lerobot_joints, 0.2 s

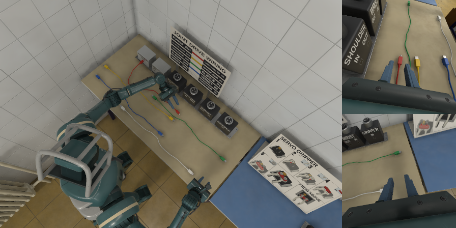R joints 11 43 1 125 45 -82 11, 483 -300 930, 68 18 -71, 25 -97 0, 30. L joints 54 28 -36 55 88 -81 -73, 607 185 851, 11 -71 -69, -99 -16 0, 30. Torso joints 357. Base. Camera 229 -281 2262, 21 28 -93, 85 -53 3
{"right_j1.pos": 11.0, "right_j2.pos": 42.6, "right_j3.pos": 1.1, "right_j4.pos": 125.3, "right_j5.pos": 45.1, "right_j6.pos": -82.1, "right_j7.pos": 10.7, "right_grip.pos": 27, "left_j1.pos": 53.7, "left_j2.pos": 28.0, "left_j3.pos": -35.9, "left_j4.pos": 54.7, "left_j5.pos": 88.4, "left_j6.pos": -81.3, "left_j7.pos": -73.2, "left_grip.pos": 27, "t1.pos": 357.4, "forward.pos": 0.0, "left.pos": 0.0, "turn_left.pos": 0.0}

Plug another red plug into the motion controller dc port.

{"right_j1.pos": 11.0, "right_j2.pos": 42.6, "right_j3.pos": 1.1, "right_j4.pos": 125.3, "right_j5.pos": 45.1, "right_j6.pos": -82.1, "right_j7.pos": 10.7, "right_grip.pos": 27, "left_j1.pos": 51.7, "left_j2.pos": 26.6, "left_j3.pos": -36.3, "left_j4.pos": 55.0, "left_j5.pos": 87.4, "left_j6.pos": -78.6, "left_j7.pos": -73.1, "left_grip.pos": 27, "t1.pos": 357.4, "forward.pos": 0.0, "left.pos": 0.0, "turn_left.pos": 0.0}
